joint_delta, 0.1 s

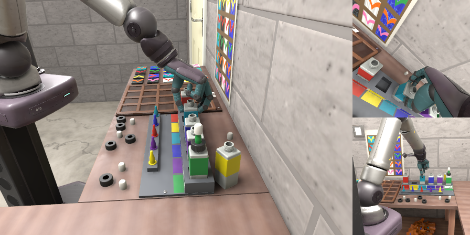R joints 11 31 15 96 -1 17 -23, 628 38 94, 4 -11 -99, 93 36 0, 31, tips 16 22 124, 24 68 126, 6 68 125, -10 43 56, -22 42 51. Torso joints 595. Base. Camera 797 -510 370, -32 82 -47, 94 34 -4

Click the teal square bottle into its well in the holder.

R499501499502499496500485t502520495i499489497m500491497r500500500l501499501
